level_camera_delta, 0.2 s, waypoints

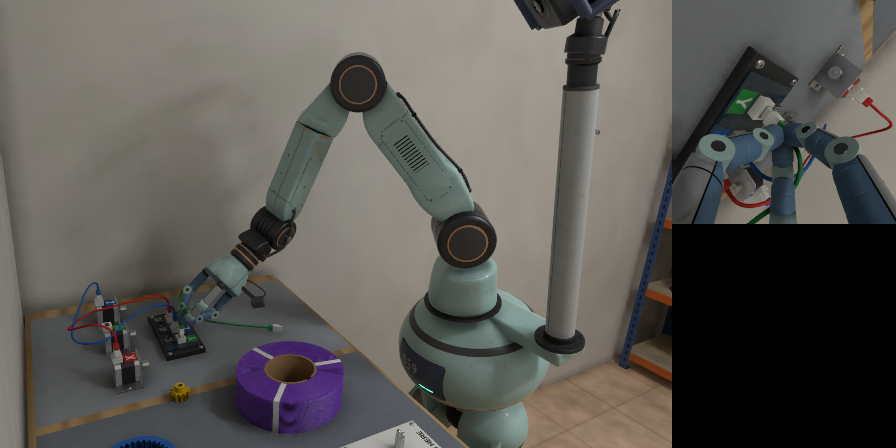R -267 488 911, -62 65 -45, -47 -76 -44, 0, tips 0 -8 146, 6 2 148, -6 2 148. Base. Camera 552, 2 29 96, 100 -6 0

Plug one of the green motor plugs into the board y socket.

R501504500t500506497i489495493m512495493
